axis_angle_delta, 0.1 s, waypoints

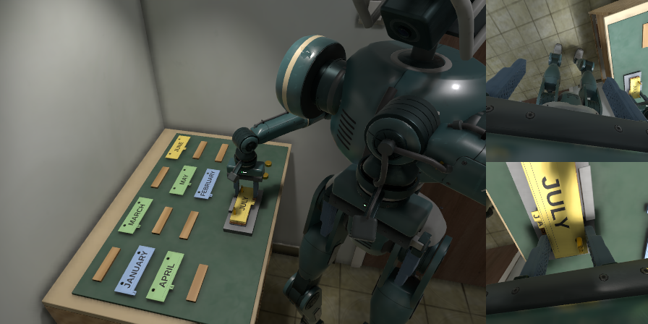R 91 -382 56, 0 1 -100, 53 -85 -1, 49. L 339 98 438, 0 0 -100, 0 -100 0, 110. Base. Camera 678 199 862, -54 -55 -64, -70 71 -2

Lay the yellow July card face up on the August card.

right position: 0.0 0.0 0.1; rotation: 0.42 -0.36 0.83 0.4; gripper: 6.6
left position: 0.0 0.0 0.0
base: 0.0 0.0 0.0
